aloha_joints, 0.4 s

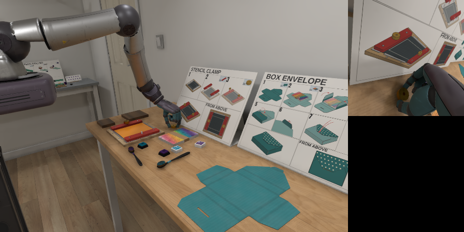R joints 14 83 40 80 66 -59 -51, 631 42 16, 1 0 -100, 71 -71 1, 14, tips 15 26 125, 15 67 126, 6 44 74, -10 40 66, -22 39 60. Torso joints 824. Base. Camera 68 -863 419, 50 80 -32, 83 -55 -8
[0.237, 1.452, 0.692, 1.403, 1.159, -1.022, -0.891, 0.15, 0.015, 0.026, 0.125, 0.015, 0.067, 0.126, 0.006, 0.044, 0.074, -0.010, 0.040, 0.066, -0.022, 0.039, 0.060, 0.824, 0.000, 0.000, 0.000]

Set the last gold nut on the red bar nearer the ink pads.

[0.237, 1.452, 0.692, 1.403, 1.159, -1.022, -0.891, 0.00, 0.016, 0.039, 0.121, 0.017, 0.052, 0.122, 0.006, 0.044, 0.071, -0.010, 0.040, 0.063, -0.021, 0.039, 0.058, 0.824, 0.000, 0.000, 0.000]
